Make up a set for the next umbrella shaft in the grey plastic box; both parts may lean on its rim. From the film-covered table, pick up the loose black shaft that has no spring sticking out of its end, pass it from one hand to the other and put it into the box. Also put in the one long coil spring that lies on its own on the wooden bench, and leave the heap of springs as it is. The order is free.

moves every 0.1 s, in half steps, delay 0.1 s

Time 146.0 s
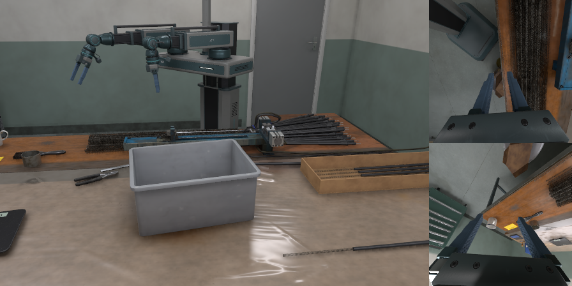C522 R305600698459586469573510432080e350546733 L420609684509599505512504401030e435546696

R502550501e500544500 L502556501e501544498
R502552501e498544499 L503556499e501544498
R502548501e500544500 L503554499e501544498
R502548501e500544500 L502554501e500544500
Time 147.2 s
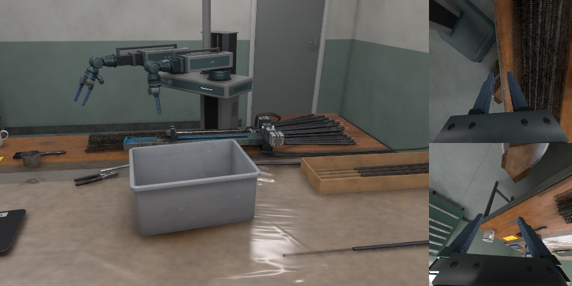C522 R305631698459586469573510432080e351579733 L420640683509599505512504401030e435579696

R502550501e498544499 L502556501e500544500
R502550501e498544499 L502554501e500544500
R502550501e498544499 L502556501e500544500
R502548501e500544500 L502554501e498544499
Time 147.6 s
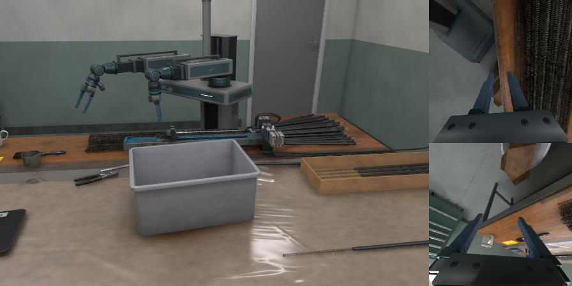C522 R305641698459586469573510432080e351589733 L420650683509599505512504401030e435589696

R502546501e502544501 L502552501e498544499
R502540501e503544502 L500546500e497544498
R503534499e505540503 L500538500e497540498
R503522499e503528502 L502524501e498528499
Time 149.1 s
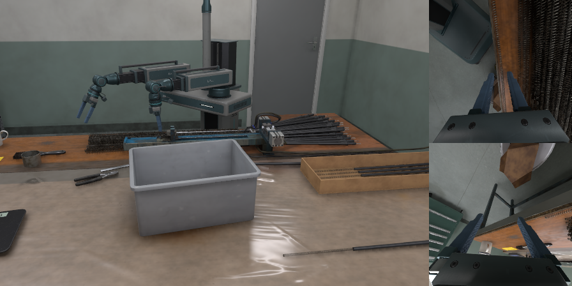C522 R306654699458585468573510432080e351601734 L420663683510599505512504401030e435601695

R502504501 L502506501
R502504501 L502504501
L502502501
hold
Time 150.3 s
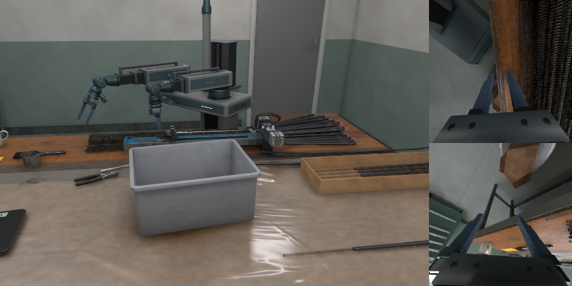C522 R305656698458585468573510432080e351603734 L420665683510599505512504401030e434603695

hold
hold
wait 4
R502496501
R502492501 L502492501
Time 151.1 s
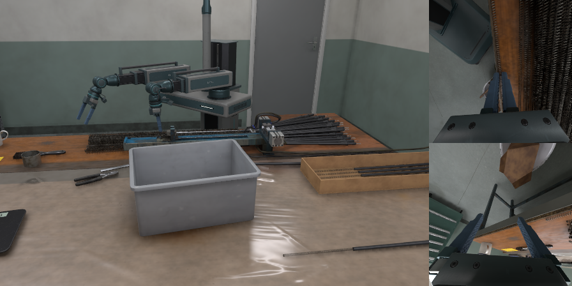C522 R305656698458585468573510432080e351603734 L420665684510599505512504401006e435603695

R502484501e500486500 L502484501e500486500
R502476501e500478500 L502476501e500478500
R502468501e500472500 L500470500e498472499
R502462501e500466500 L500462500e498466499
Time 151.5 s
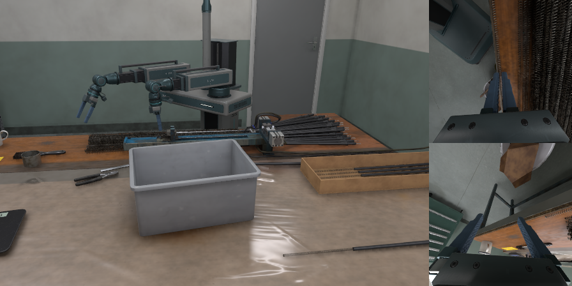C522 R306653699458585468573510432080e351600734 L420662684510599505512504401006e435600695

R502456501e500460500 L502456501e500460500
R502448501e502456501 L502450501e500456500
R502442501e505456503 L502444501e498456499
R502438501e507456504 L502438501e497456498
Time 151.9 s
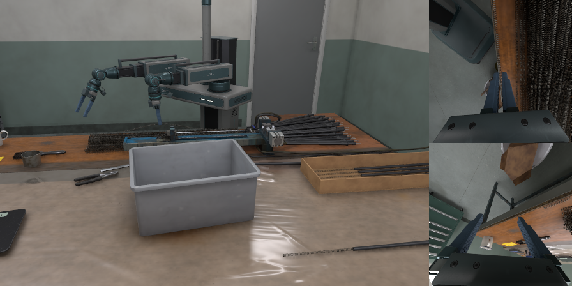C522 R306644699457584467573510432080e352592734 L420653683510599505512504401006e435592695

R500442500e503456502 L502440501e497456498
R500444500e502456501 L502440501e498456499
R502444501e500456500 L502440501e500456500
R503446502e502456501 L502442501e500456500
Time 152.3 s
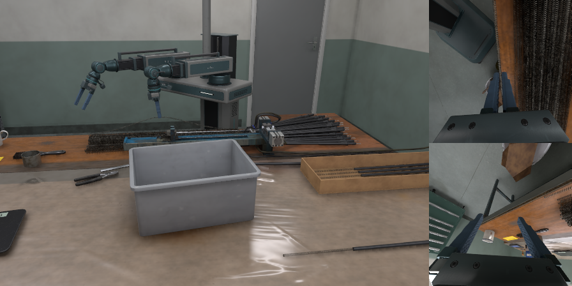C522 R305632698457584467573511432080e352579735 L420642684510599506512505401006e434579695

R502444501e502456501 L502438501e498456499
R500442500e502456501 L502438501e499456497
R502444501e502456501 L502438501e499456497
R502444501e502456501 L503440499e499456497
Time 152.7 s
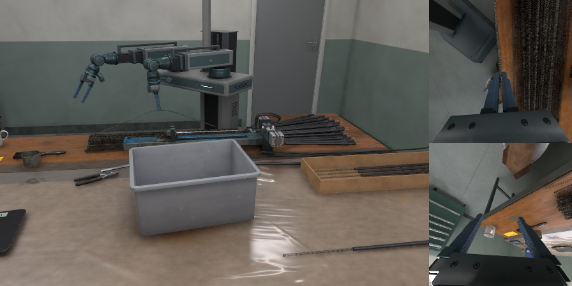C522 R305623698456584467573511432080e352572735 L420633684510599506512505401006e434572695

R502446501e500456500 L501442498e500456500
R502446501e500456500 L500440500e498456499
R502444501e502456501 L502440501e500456500
R502444501e502456501 L502440501e500456500
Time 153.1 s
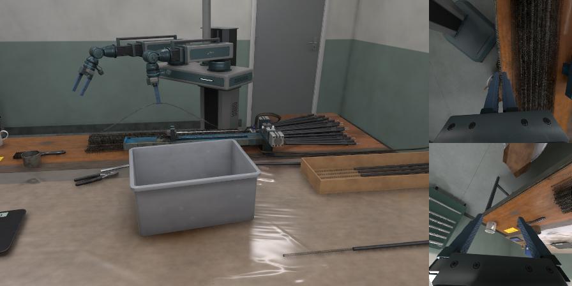C522 R305613698457584467573511432080e352562735 L420623683510599506512504401006e434562695

R502444501e502456501 L502440501e500456500
R502444501e502456501 L502440501e500456500
R502444501e502456501 L502440501e500456500
R502446501e500456500 L502440501e500456500
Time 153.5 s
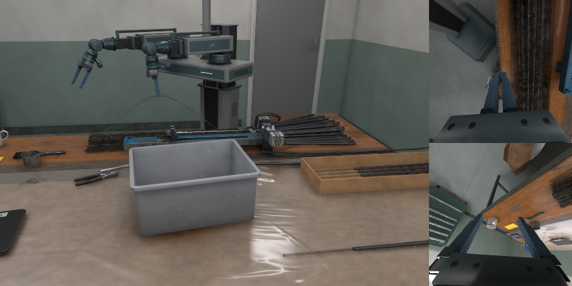C522 R305603699457584467573511432080e352552735 L420613683510599506512505401006e434552695

R502444501e502456501 L502438501e500456500
R502444501e502456501 L502440501e500456500
R502444501e502456501 L502440501e500456500
R502444501e502456501 L502440501e500456500
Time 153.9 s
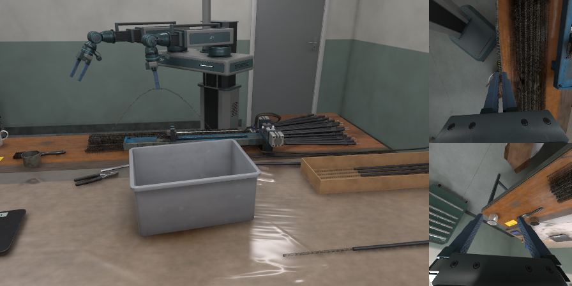C522 R305592698457584467573511432080e352539735 L420602683510599506512504401006e434539695

R503446499e502456501 L502442501e500456500
R503446499e502456501 L502442501e500456500
R502444501e502456501 L502440501e500456500
R502444501e502456501 L502440501e500456500
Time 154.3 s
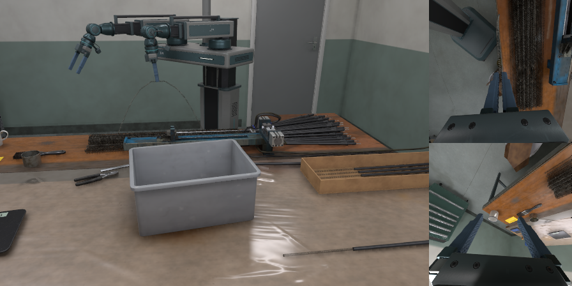C522 R305583698457584467573511432080e352532734 L420593683510599506512504401006e434532695

R502446501e500456500 L503442502e500456500
R502452501e498456499 L503446502e502456501
R502458501e495456497 L502454501e502456501
R502466501e497466498 L502464501e500466500
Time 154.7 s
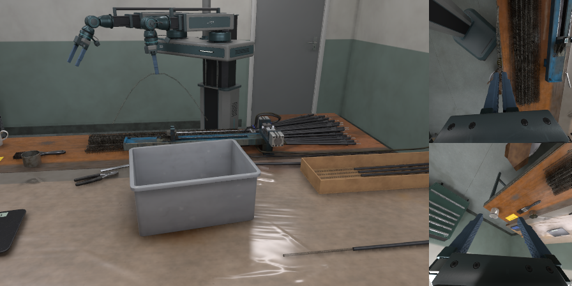C522 R305573698458585468573510432080e351519734 L420582683510599505512504401006e435519695

R502476501e500480500 L502478501e500480500
R503488502e502490501 L502488501e500490500
R502494501
hold
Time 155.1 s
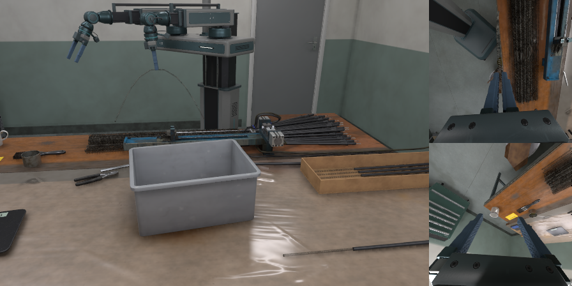C522 R306570698458585468573510432080e351517734 L420579683510599505512504401006e435517695

hold
hold
hold
hold
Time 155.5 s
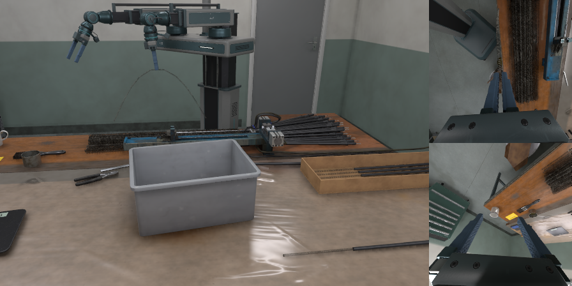C522 R305570698458585468573510432080e351517734 L420579683510599505512504401006e435517695

hold
L502498482496498499500
L502498461491496496500
L503496437483494493500
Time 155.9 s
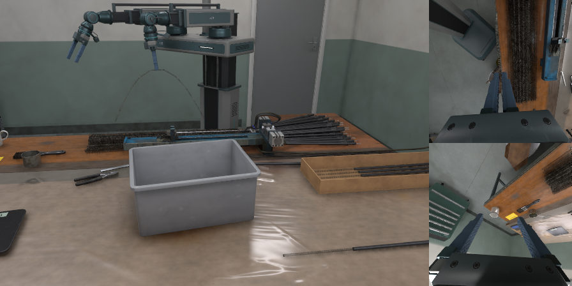C522 R305570698458585468573510432080e351516734 L420579681510599503513502401006e434516695

L504494417477490492500
L507492402474488492500
L510488394472488491500
L512484391471490490500
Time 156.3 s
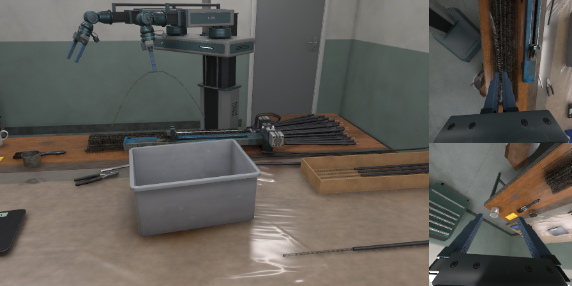C522 R305570698458585468573510432080e351516734 L421578662517598488520485403006e431516687

L515480393471490490500
L518476392471488490500
L520474393472488489500
L523472393473488490500
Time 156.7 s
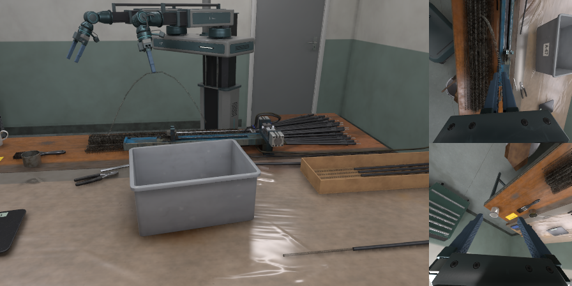C522 R305570698458585468573510432080e351516734 L425574638526592470526464411006e428516676

L525470397473490490500
L528468399472490491500
L530466400472490491500
L533464399475488491500
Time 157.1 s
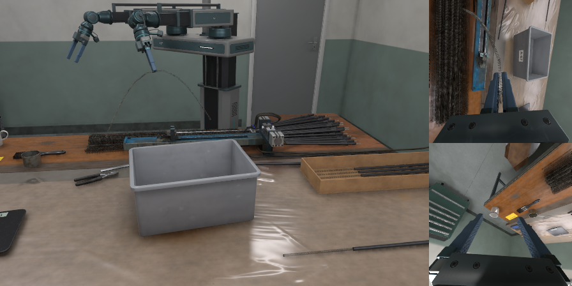C522 R305570698458585468573510432080e351516734 L430568616535583456529446422006e425516664

L534464400475488491500
L538462403477490492500
L538462405477490492500
L543462406476490494500
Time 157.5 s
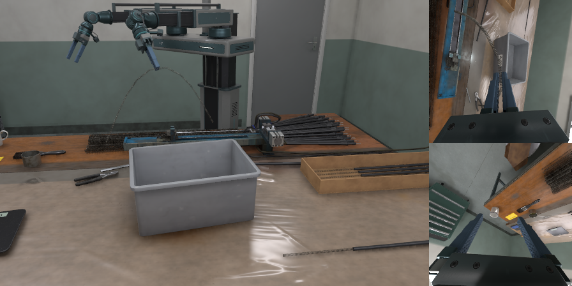C522 R305570698458585468573510432080e351516734 L438562594544571446531431435006e425516650

L547462407477488495500
L550466409479488496500
L554468411481488497500
L559470414482488498500
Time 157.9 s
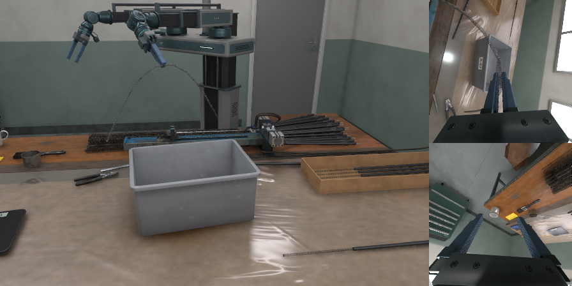C522 R305570698458585468573510432080e351516734 L449554571553559439534420451006e430516631

L561472418481486500500
L563474419483486501500
L566478421486488500500
L568482422488488500500
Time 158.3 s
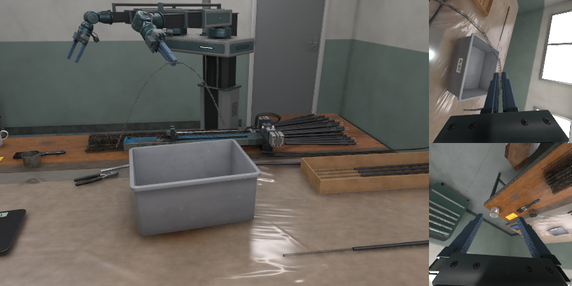C522 R305570698458585468573510432080e351516734 L461550556558553438538415463006e435516619

L567484427491490499500
L565488430494490498500
L564492432499490497500
L559500431507492497500
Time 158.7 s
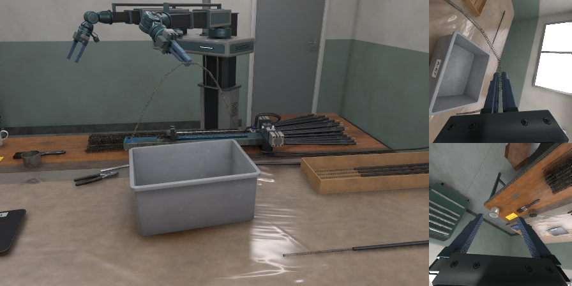C522 R305570698458585468573510432080e351516734 L476548540564549441540413471006e444516603

L553506437512496496500
L538514449520498494500
L521520461527502496500
L505520470527504496500
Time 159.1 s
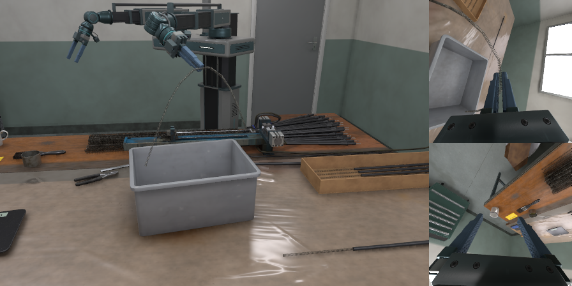C522 R306570698458585468573510432080e351516734 L485551527567554449538416461006e451516585

L495518475527506496500
L487512477526510493500
L482506476524512489500
L475496476520514487500
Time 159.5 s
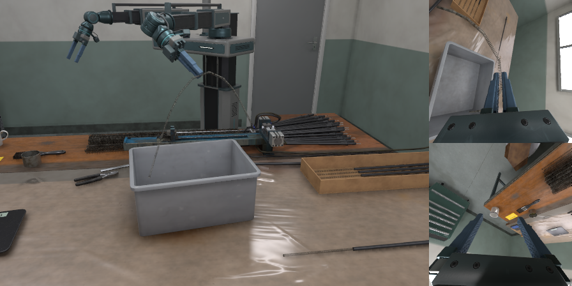C522 R306570698458585468573510432080e351516734 L484555520567560456532424443006e450516574

L468488476515516484500
L460478476510518481500
L457468479505518477500
L452462483501518477500
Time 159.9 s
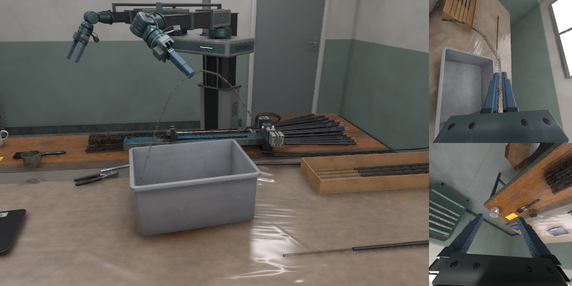C522 R306570698458585468573510432080e351516734 L477552515569557455515428432006e443516568

L446460484497518479500
L436464482493520486500
L429474480489520495500
L436490482487514508500
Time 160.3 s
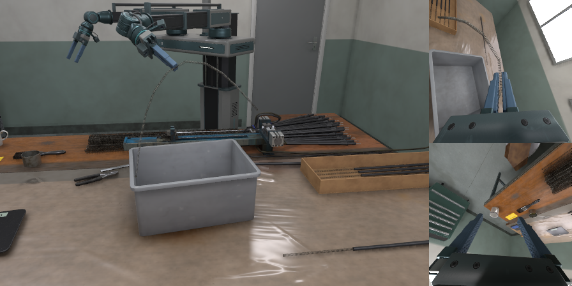C522 R306570698458585468573510432080e351516734 L462545510568545442495425435006e429516570

L449506483488508518500
L461516486490504527500
L473520490490500529500
L481520492493498529500
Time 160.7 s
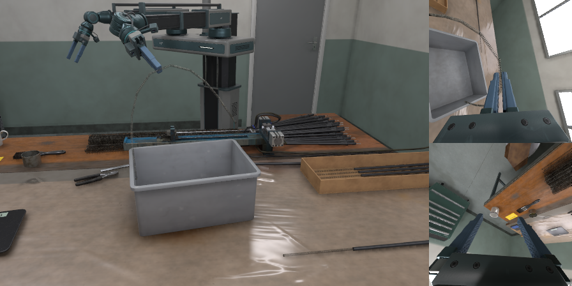C522 R305570698458585468573510432080e351516734 L453548506559550436503420441006e426516570

L483520493493498529500
L485520497494496527500
L490520501496496528500
L497522505497498529500
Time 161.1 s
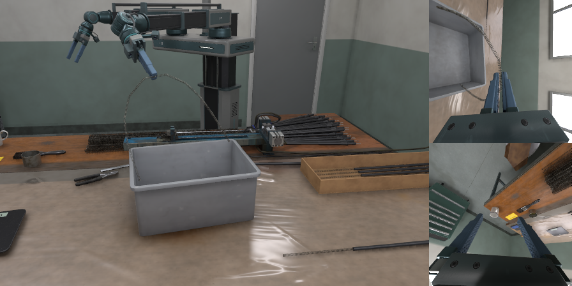C522 R305570698458585468573510432080e351516734 L449553505549558435522419445006e428516570

L507522512499500531500
L521522523501502527500
L536520533505506525500
L548518544507510519500
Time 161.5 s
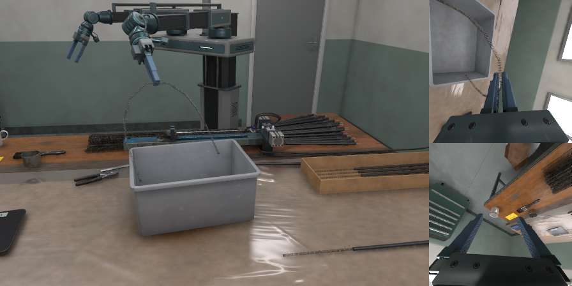C522 R305570698458585468573510432080e351516734 L452559508536567435538426445006e436516572

L558514550507512512500
L556508549506514506500
L555504548506514502500
L546502542506514499500
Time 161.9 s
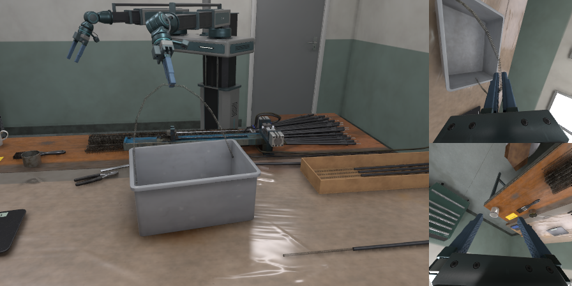C522 R306570698458585468573510432080e351516734 L463562518524572435538431438006e453516582

L538500537504512498500
L529498529502508497500
L520498520502504497500
L511496509501502498500
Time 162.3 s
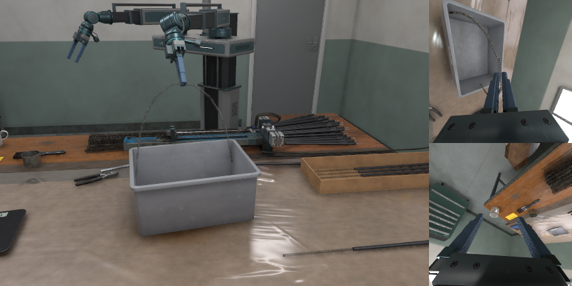C522 R306570698458585468573510432080e351516734 L471563525521573435532432434006e463516590

L504496505
hold
L501496503
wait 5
R501500503 L501498503
R501508503e500512500 L501508503e499512502
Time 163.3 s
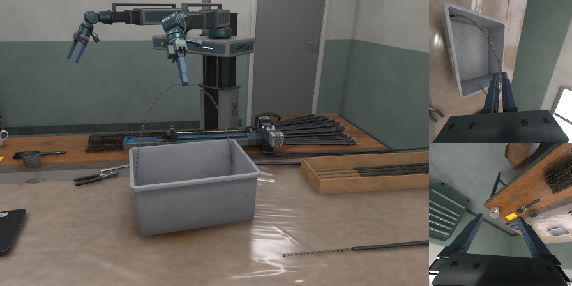C522 R306570698458585468573510432080e351516734 L471563525521573435531432433006e464516591

R501522503e500526500 L501520503e500526500
R501536503e498536499 L501534503e500536500
R502548501e495544497 L501546503e501544496
R502556501e493546493 L501556503e501546491
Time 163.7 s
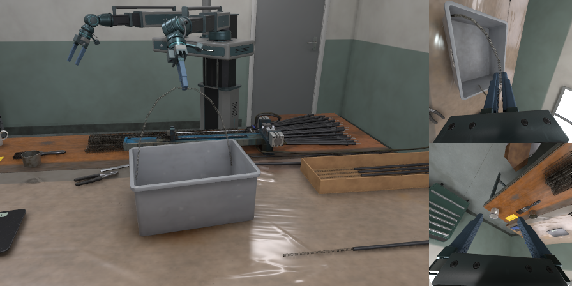C522 R306575698458585468573510432080e351521734 L471568526521573435531432433006e464521591

R502556501e493546496 L502554501e503546492
R501550503e498544499 L502548501e499544497
R501550503e498544499 L501546503e500544500
R501548503e500544500 L501544503e500544500
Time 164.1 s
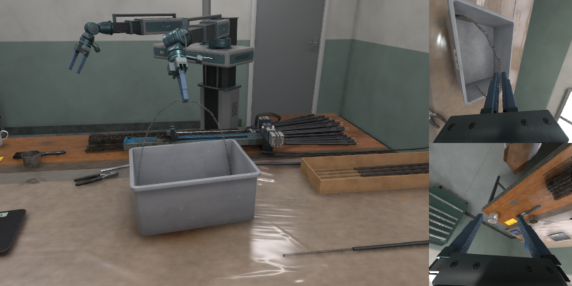C522 R306585698459586469573510432080e351531733 L471579525520575437532434432006e465531590

R501550503e498544499 L501548503e498544499
R501550503e498544499 L501546503e498544499
R502550501e498544499 L501548503e499544497
R502550501e498544499 L499546502e499544497
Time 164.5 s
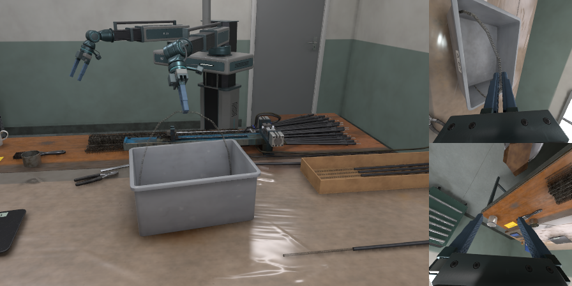C522 R306595698459586469573510432080e351541733 L471588526520575437532434432006e464541590

R501548503e498544499 L500546500e499544497
R501544503e502544501 L501542503e499544502
R501532503e505540503 L501530503e498540506
R502518501e503524502 L501516503e499524504
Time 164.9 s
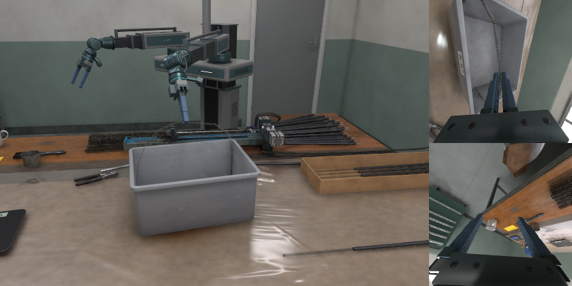C522 R306605698459585468573510432080e351551734 L471598525520574436532433433006e464551590

hold
hold
hold
hold
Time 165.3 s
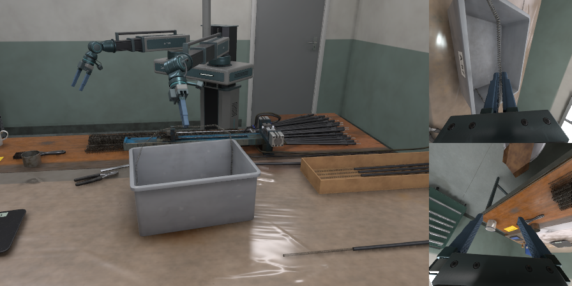C522 R306608698458585468573510432080e351554734 L471601526521573435531432433006e464554591

L508498488501504498500
L513498473502506497500
L521500454505508496500
L527502441505510496500
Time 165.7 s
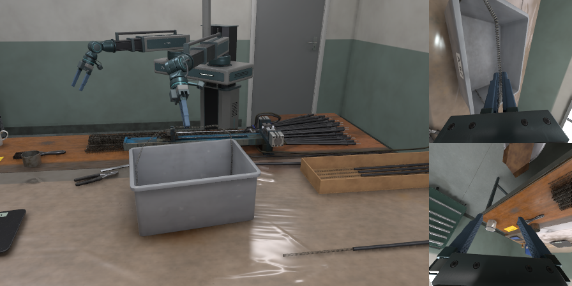C522 R306608698458585468573510432080e351554734 L473601523520574436529433432006e465554588

L532502430506514494500
L532502425506516494500
L531502427506516494500
L529500430504516493500
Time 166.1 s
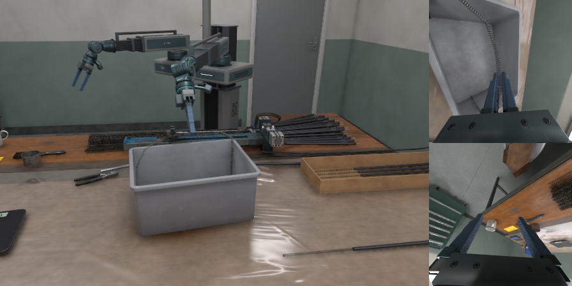C522 R306608698458585468573510432080e351554734 L479602508517576437520435427006e472554573

L524498442503514495500
L517498452502510497500
L513498466501508498500
L511496476501506498500
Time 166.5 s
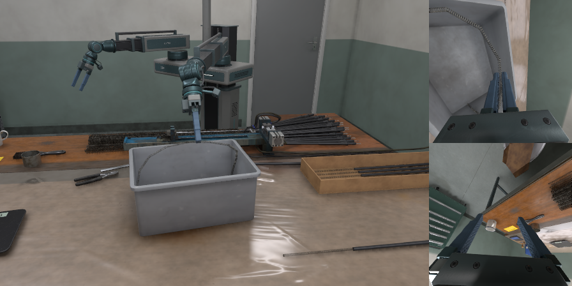C522 R306608698458585468573510432080e351554734 L484603495513577438510437423006e478554559

L507496490
L501494498
hold
hold
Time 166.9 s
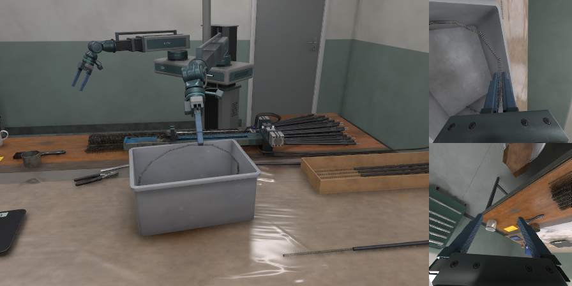C522 R306608698458585468573510432080e351554734 L486603491512578438507437423006e480554555

hold
hold
hold
L499496502
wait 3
R501500503 L501498503
R501506503e500510500 L501506503e500510500
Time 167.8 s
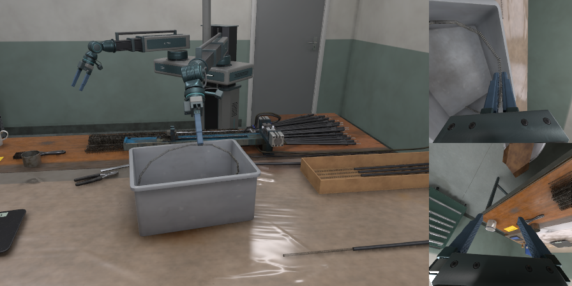C522 R306608698458585468573510432080e351554734 L485603491512578438507437422006e480554555

R501518503e498520499 L501516503e500520500
R499530502e498532499 L501528503e500532500
R499542502e497540498 L501538503e499540497
R501550503e495544497 L499548502e499544494
